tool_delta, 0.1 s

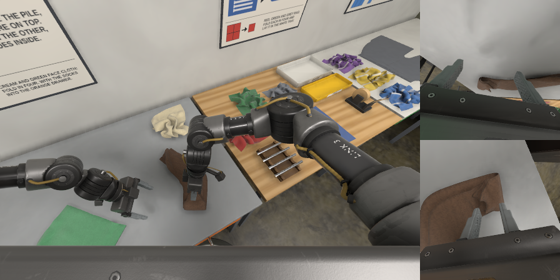R -61 670 232, -13 96 -26, -3 -27 -96, 36. L -241 683 200, 50 86 0, 0 0 100, 100. Base. Head 0 54. Camera 1562, 0 81 58, 100 0 0

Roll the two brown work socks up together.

R501514504514500498500 L500500500 B500500500 E500500
